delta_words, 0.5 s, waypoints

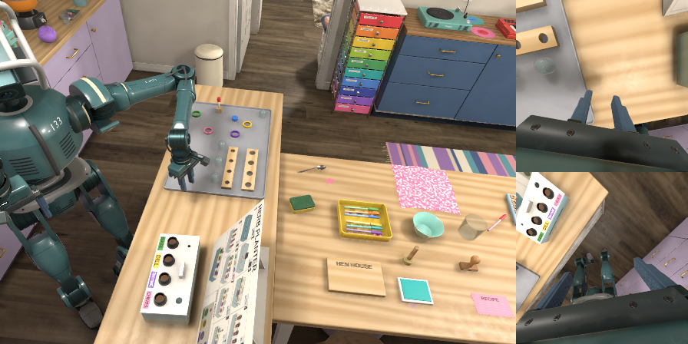R -491 706 460, 0 100 0, -67 0 -74, 110. L -188 981 854, 7 100 -4, -49 -1 -87, 35. Base. Camera 1084, 5 72 69, 100 -7 0

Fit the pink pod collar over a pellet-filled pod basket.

R right 0 tipaway 0 L right 13 down 18 away 121 tipnear 1 ccw 16 tipright 2 B500500500
